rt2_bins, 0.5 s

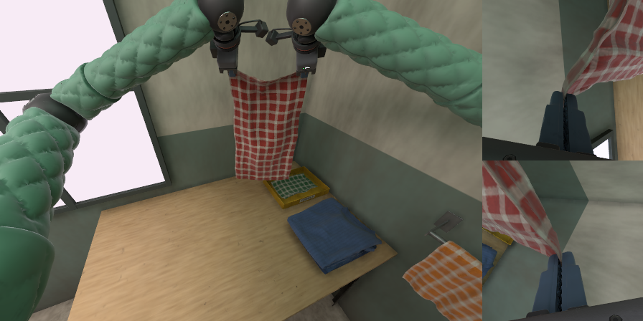R 761 -98 733, 74 -19 -65, 66 4 75, 2. L 747 123 733, 74 5 -67, -67 -4 -74, 2. Base. Head 8 35. Camera 154 13 821, 81 11 -58, 14 -99 0

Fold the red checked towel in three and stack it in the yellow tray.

0 128 128 128 128 128 128 244 128 128 128 128 128 128 255 128 128 128 128 128
